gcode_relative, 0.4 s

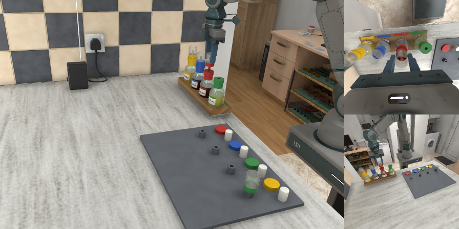R 386 -399 197, 0 0 -100, -1 100 0, 35. Camera 961 712 603, -32 -82 -47, -94 33 6

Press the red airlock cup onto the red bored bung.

G91 G1 X0.3 Y-0.2 Z-9.9 A0.0 B0.0 C0.0 S1.3
